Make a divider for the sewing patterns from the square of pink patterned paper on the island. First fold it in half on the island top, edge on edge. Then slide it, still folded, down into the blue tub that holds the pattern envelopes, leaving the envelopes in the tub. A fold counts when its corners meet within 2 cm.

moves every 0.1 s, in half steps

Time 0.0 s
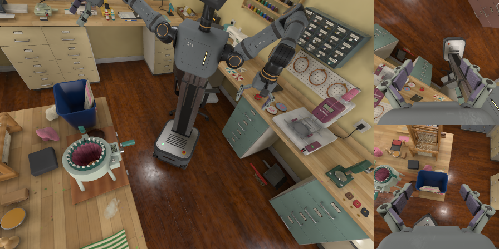C550 R396588447443573463444498583106e428581541 L591616383500600500406500533106e628549455

R501498502 L501498502
R501494502 L501496502
R501484502e500486500 L501486502e498486499
R501470502e498472499 L503472503e501472498
R503454503e498458499 L503454503e501454498
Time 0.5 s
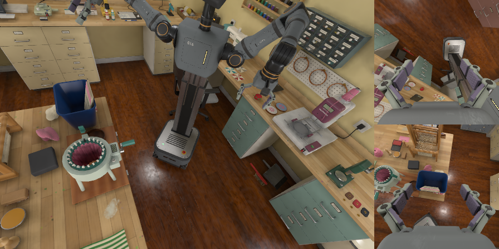C550 R396586447443573463444498583106e429579542 L591614383500600500406500533106e627548455

R503440503e508434502 L503440503e498444499
R503428503e517416505 L501430502e493438502
R501426502e517414505 L502428501e493436502
R503432503e510426503 L502432501e494438500
R502438501e504436501 L502436501e496440499
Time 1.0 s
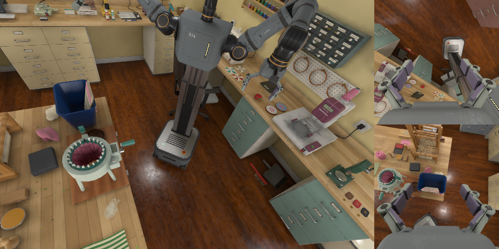C550 R396573447443573463444498583106e431565542 L591601383500600500406500533106e627536456

R502444501e496446499 L501442502e501442498
R501440502e498442499 L501440502e501442498
R501440502e498444499 L501442502e501442498
R503438503e502438501 L501440502e498440499
R503440503e500440500 L503440503e498442499
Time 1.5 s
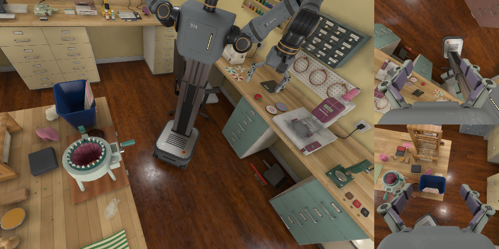C550 R396561447443573463444498583106e431554542 L591590383500600500406500533106e627525456

R503442503e498442499 L503442503e499442498
R501442502e498444499 L503442503e501442498
R501446502e492450498 L502446501e501444496
R501452502e483466493 L502454501e504446495
R501466502e483480493 L501468502e504460495
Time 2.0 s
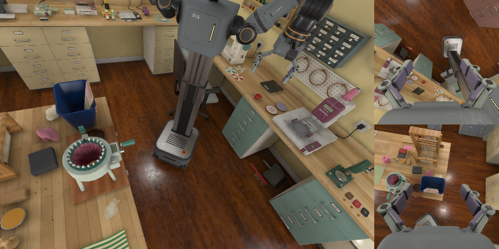C550 R396551447443573463444498583106e430544542 L591579383500600500406500533106e627514455

L501482502
hold
hold
hold
R503498503
R499504498
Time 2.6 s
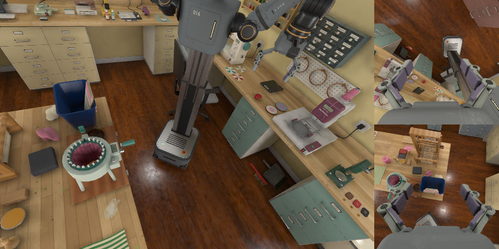C550 R396550447443573463444498583106e428543541 L591578383500600500406500533106e627511455

R485520481500496494500
R461548457498492485500
R431590433497488476500
R402640418497490468500
R379700417499492462500
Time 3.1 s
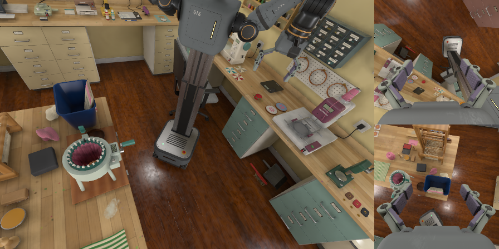C550 R385564436455579459439507579106e423549535 L591578383500600500406500533106e627511455

R365758435502498461500e446626429
R367810470506504460500e458652445
R378848517509510463500e473662458
R403860564514516467500e492656479 Le498498499
R431844602519518472500
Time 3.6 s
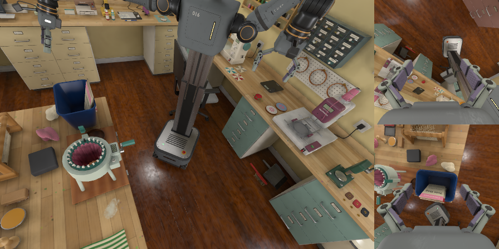C550 R360626433477591464446518582106e415576525 L590578383500600500406500533106e628512455

R459794621519518481500
R482726612519514487500
R498644583512510493500
R504572547
R506528523
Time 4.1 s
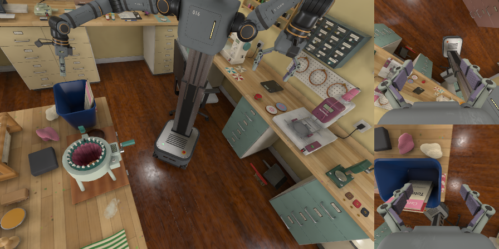C550 R356662450482595474453515587106e418591526 L591578383500600500406500533106e628511455

hold
hold
hold
hold
hold
hold
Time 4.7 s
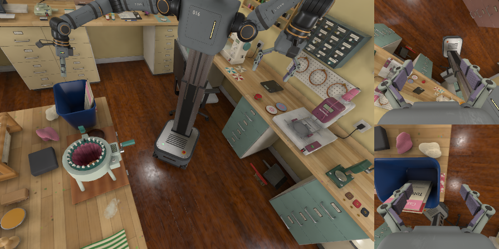C550 R356663450482595474454515587106e418591526 L590578383500600500406500533106e628511455

R505494504
R507492504
hold
hold
hold
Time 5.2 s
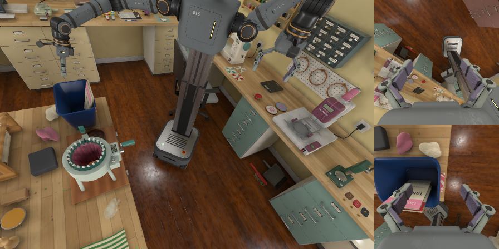C550 R357662451482595474454515587106e417589527 L591578383500600500406500533106e628511455

hold
R507520504500500500472
R508544507502500501460
R510564507502500501460
R508568507500498500460
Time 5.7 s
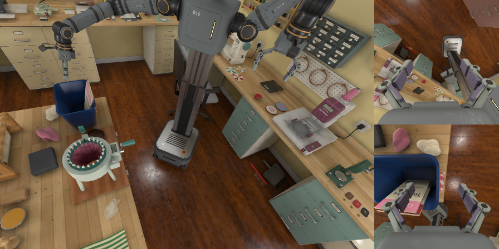C550 R357669451482595475454514587094e419595526 L591578383500600500406500533106e628511455

R509566505500498500460
R508564502500500500460
R509560499500500500466
R507556496
R507538496
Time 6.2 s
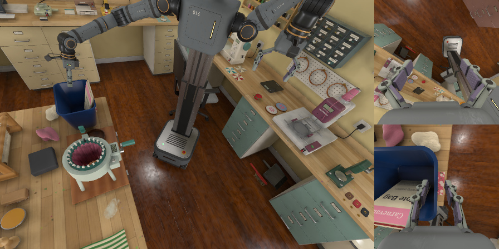C550 R358681451483595475453515587040e423607523 L591578383500600500406500533106e628511455

hold
R504506501
R503500503500500500460
hold
hold
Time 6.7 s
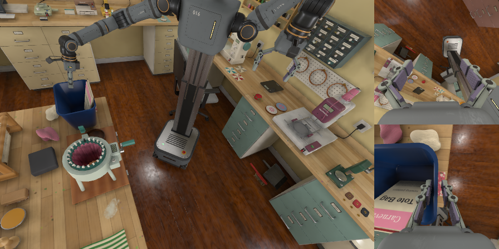C550 R359683451483595475453515587017e424610522 L591578383500600500406500533106e628511455

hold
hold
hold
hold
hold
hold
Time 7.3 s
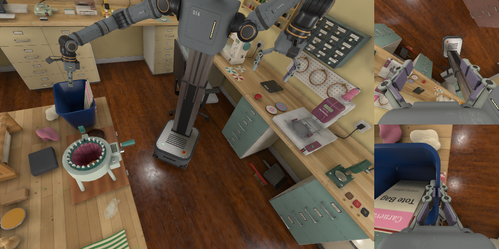C550 R359683451483595476453514587002e424610522 L591578383500600500406500533106e628511455

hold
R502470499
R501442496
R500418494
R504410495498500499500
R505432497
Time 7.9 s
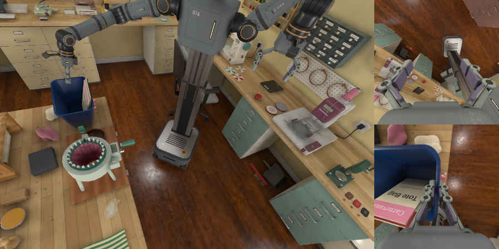C550 R358674450483595475453514587007e421603524 L590578383500600500406500533106e628511455

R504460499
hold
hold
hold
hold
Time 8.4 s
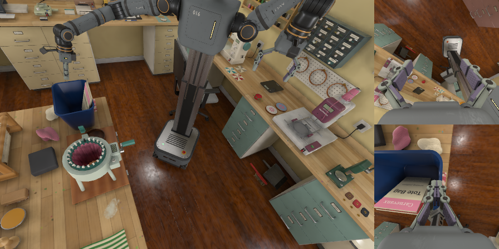C550 R358670449483595475453514587000e420600525 L591578383500600500406500533106e628511455

hold
hold
R503496503500500500540
hold
hold
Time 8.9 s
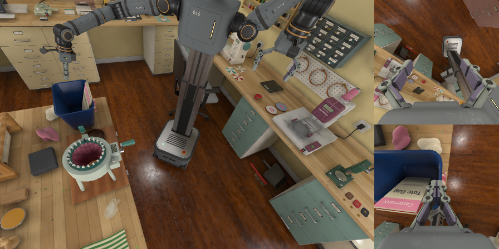C550 R358670450483595475453514587003e420600525 L591578383500600500406500533106e628511455

hold
hold
hold
R503498503
R504518507
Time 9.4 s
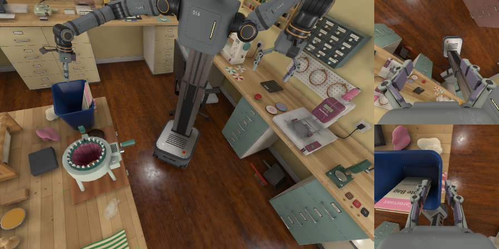C550 R358670450483595475453514587040e420600525 L591578383500600500406500533106e628511455

R503544511
R504564514498502501500
R503574511498502501496
R505574506
R506570500
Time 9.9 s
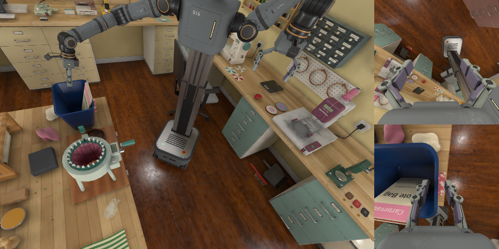C550 R358681451483595474454515587037e423607523 L591578383500600500406500533106e628511455

R507550498
hold
R504510501
R504500501501500502464
hold
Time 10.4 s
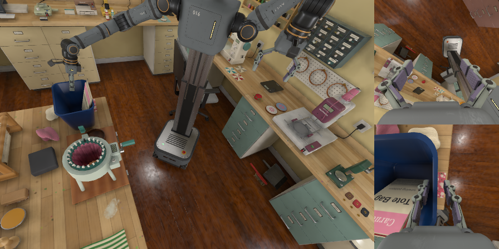C550 R359688451482595475454515587031e425613521 L591578383500600500406500533106e628511455

hold
R501498502500500500500
hold
hold
hold
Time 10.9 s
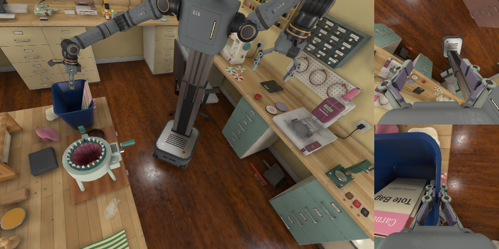C550 R359688451482595475454514588002e425613520 L591578383500600500406500533106e628511455

hold
hold
hold
R502498501
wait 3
R501492502
R502484501
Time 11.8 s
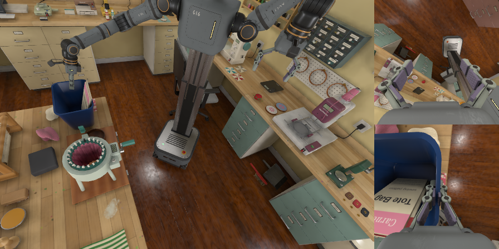C550 R359688451482595475454514588002e425613520 L591578383500600500406500533106e628511455

R502472501
R501460498
R501452496
R501448496
R501458496
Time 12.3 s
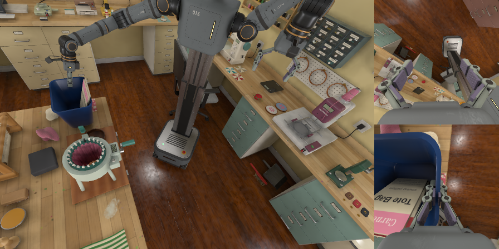C550 R358682450481595476454513588002e424609522 L590578383500600500406500533106e628511455

hold
R502486499
hold
R504494501496500499500
R504494501
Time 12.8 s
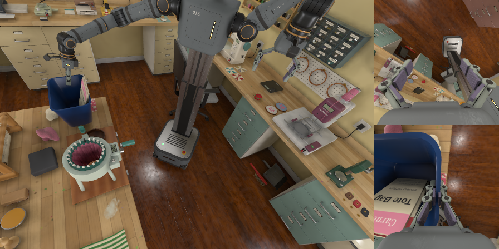C550 R358679450481595476454513588002e423608522 L590578383500600500406500533106e628511455

hold
R506494500497502497500
R513492485497514497500
R521490471497528497500
R531488455497538497500
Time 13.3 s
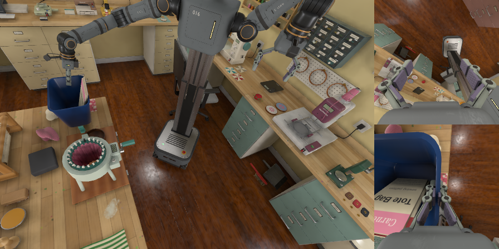C550 R359679448480595476459514590002e423609522 L590578383500600500406500533106e628511455

R537486449495542496500
R541488441493538496500
R545490436491534495500
R548494433490528493500
R550496432488524492500
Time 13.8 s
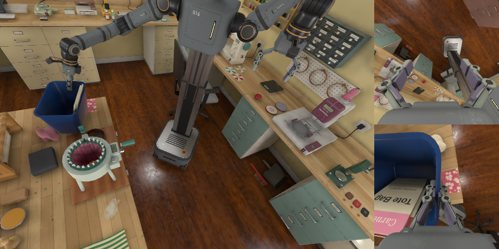C550 R366678437476595480484516597002e427617514 L590578383500600500406500533106e628511455

R546504439487520494500
R539514449489518495500
R527526466
R516534482
R509534492
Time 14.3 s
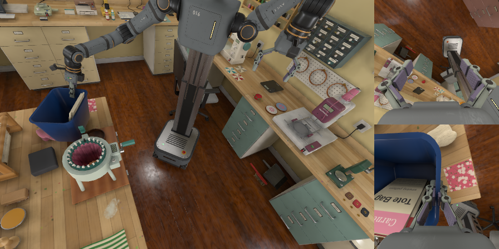C550 R372682427477595479495521598002e432623507 L591578383500600500406500533106e628511455

R504532499
R504526501
R503524505
R504514501
hold
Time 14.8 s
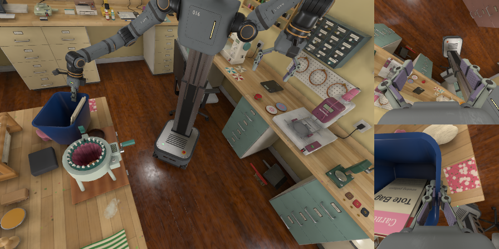C550 R372688427477595478496521598002e434625505 L590578383500600500406500533106e628511455

hold
hold
hold
hold
R504500501500500500534
hold
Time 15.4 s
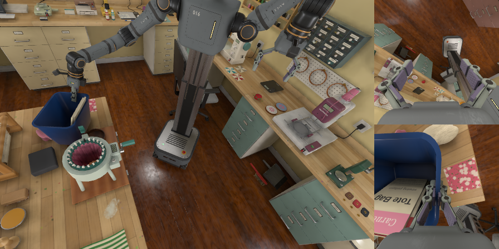C550 R372688427476595478496521598003e434626505 L591578383500600500406500533106e628511455

hold
hold
hold
hold
R503480505
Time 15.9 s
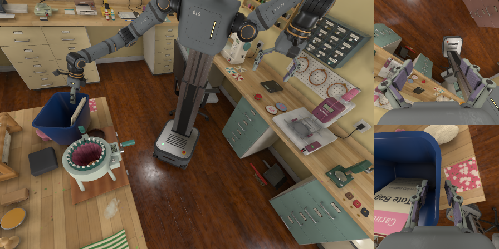C550 R372688427476595478496521598040e434626505 L591578383500600500406500533106e628511455

R506448508
R508418515
R509404524502500501500
R508412542505498504508
R503434566508494507500
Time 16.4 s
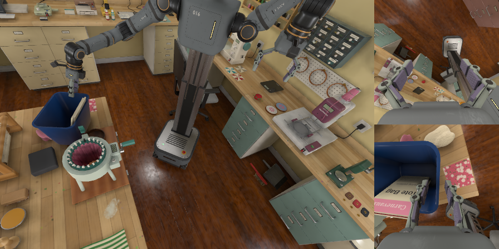C550 R373675430475594479495521598040e429620512 L591578383500600500406500533106e628511455

R499472584513488512521
R495514592516482517500
R494556586514476521523
R493588571513472525500
R496608553511468524520
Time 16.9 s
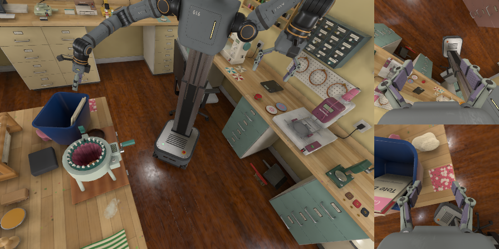C550 R372678445466593483482511598072e425609527 L591578383500600500406500533106e628511455

R502620534509466524500
R507626512506464523529
R511626491506466523500
R512604481504472520500
R512568483
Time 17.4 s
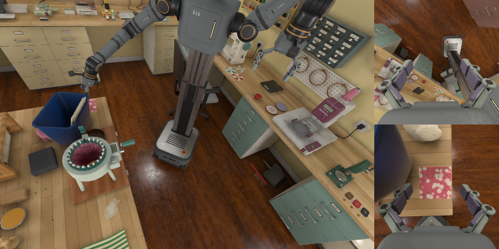C550 R372702448457588480460502592106e437625525 L591578383500600500406500533106e627511455

hold
hold
hold
hold
R502498501
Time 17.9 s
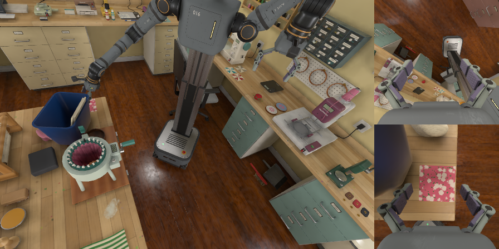C550 R373706446455587479457500590106e440629523 L591578383500600500406500533106e628511455

R498508499
R492524498
R487540496500502500500
R485548495
R483554495
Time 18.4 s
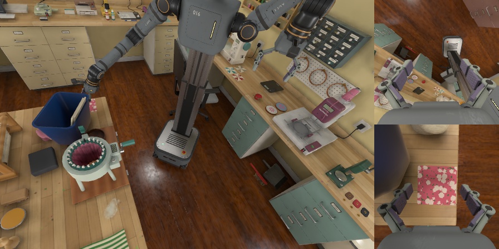C550 R371711445455587479457500590106e442631519 L591578383500600500406500533106e628511455

R482554497500502500500
R486544498
R494528498
R498512499
hold
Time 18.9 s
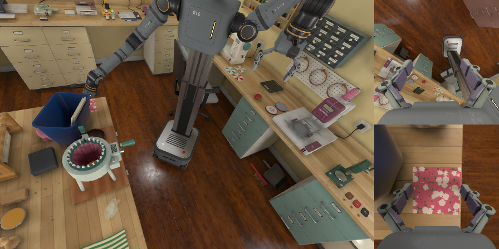C550 R369719445455587479458500591106e443634511 L591578383500600500406500533106e628511455

hold
hold
hold
R501500502
R501504502
R501508502
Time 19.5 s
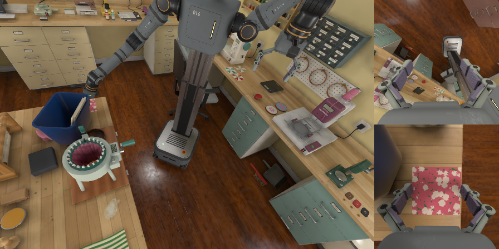C550 R368720445455587479458500591106e443634510 L591578383500600500406500533106e628511455

R502510501
R502510501
R502510501
R501510502
R503512503
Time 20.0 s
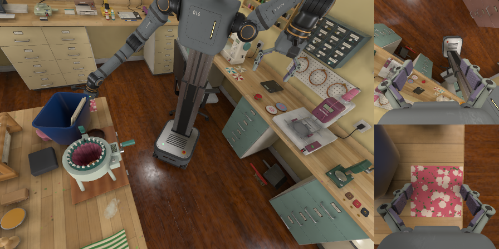C550 R368722445455587479458500591106e444634508 L591578383500600500406500533106e628511455

R501498502
hold
hold
hold
hold
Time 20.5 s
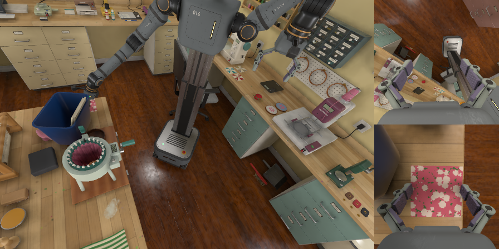C550 R368722445455587479458500591106e444634508 L591578383500600500406500533106e627511455

hold
R503500503499502502500
R506502502
R520502504
R534502506
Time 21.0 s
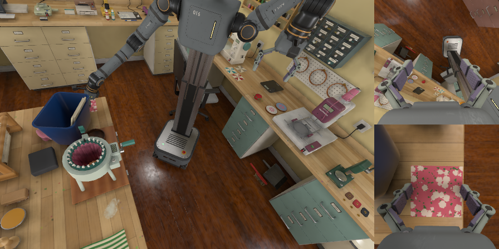C550 R370722445454586479459500591106e444635509 L591578383500600500406500533106e628511455

R547502510
R553504512
R557504513
R557504513
R557504513
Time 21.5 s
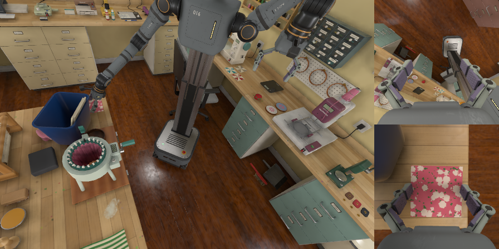C550 R379722446454586479459500591106e448636516 L591578383500600500406500533106e627511455

R555504513
R555504513
R557504513
R557504513
R555504513
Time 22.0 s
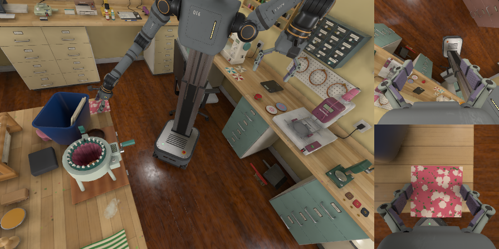C550 R390722448454586479459500591106e452638523 L591578383500600500406500533106e627511455

R541504510
R525506508501500498493
R511504504
R505502504501500498490
R505500504
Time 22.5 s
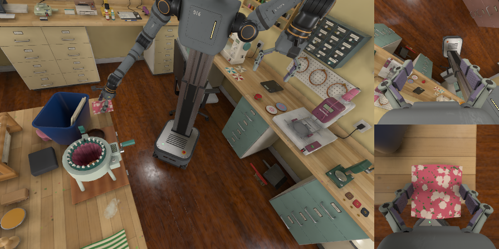C550 R394721448454586479458500591100e454638525 L591578383500600500406500533106e627511455

R505500506500500500490
R504502507500500500490
R504502507501500498490
R502502507501500498490
R502502507
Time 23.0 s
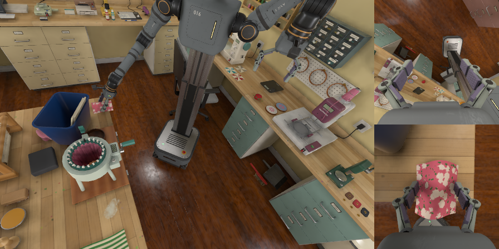C550 R395720449454586479458500591082e454637527 L591578383500600500406500533106e627511455

R502500507
R502496507501502498497
R501492504
R501488504
hold
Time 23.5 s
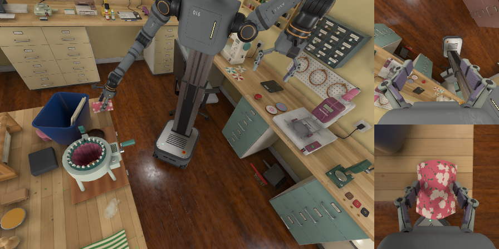C550 R395719449454587479459500591079e453637528 L591578383500600500406500533106e627511455

R501490502
hold
hold
hold
hold
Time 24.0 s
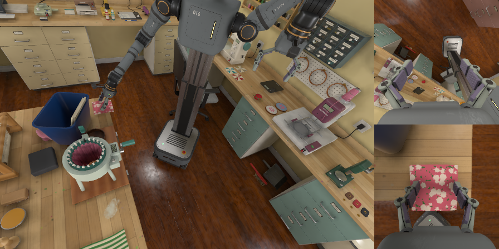C550 R395718449455587479459500591079e453636529 L591578383500600500406500533106e627511455

hold
hold
hold
hold
R501498502500500500527
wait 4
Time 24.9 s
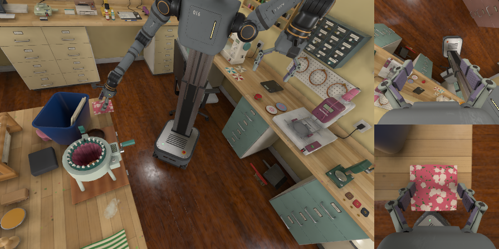C550 R395718450455587479459500591101e453636529 L591578383500600500406500533106e627511455

hold
hold
R497506495
R496518486
R495526484500498500500
R497526491
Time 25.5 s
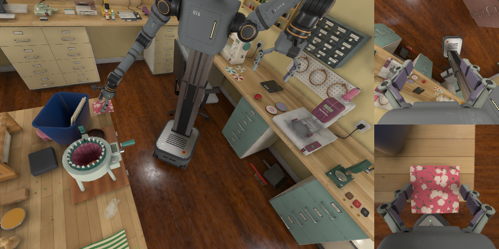C550 R394720448455587479459500591106e454638526 L591578383500600500406500533106e627511455

R499518496
R500512500
hold
R499504502500500500494
R501504502
